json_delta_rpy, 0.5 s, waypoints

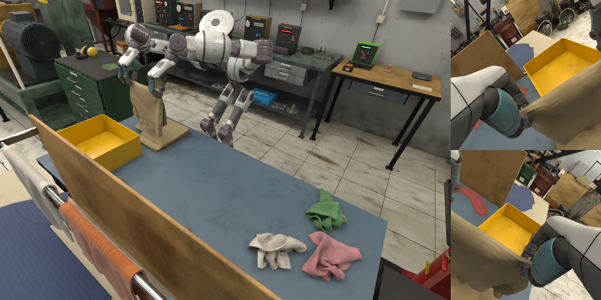R 891 -10 316, 3 1 -100, 100 5 3, 1, tips 23 50 151, 29 72 154, 6 71 154. L 889 213 315, 3 0 -100, -100 5 -3, 4, tips 23 -48 151, 29 -73 154, 6 -72 153. Base. Camera 1586 1126 825, -65 -45 -61, -60 80 5

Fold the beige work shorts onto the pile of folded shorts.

{"right": {"position": {"x": -0.3, "y": -0.3, "z": 0.5}, "grip": 0.00, "thumb": {"thumb_x": 1.2, "thumb_y": 20.3, "thumb_z": -8.3}, "index": {"index_x": -0.2, "index_y": -18.1, "index_z": -7.1}, "middle": {"middle_x": 0.1, "middle_y": -7.4, "middle_z": -3.2}}, "left": {"position": {"x": -0.3, "y": 0.3, "z": 0.6}, "grip": 0.00, "thumb": {"thumb_x": 1.4, "thumb_y": -21.9, "thumb_z": -9.1}, "index": {"index_x": 0.1, "index_y": 18.1, "index_z": -7.0}, "middle": {"middle_x": 0.6, "middle_y": 5.9, "middle_z": -2.5}}, "base": {"forward": 0.0, "left": -0.1, "turn_left": 0.0}}
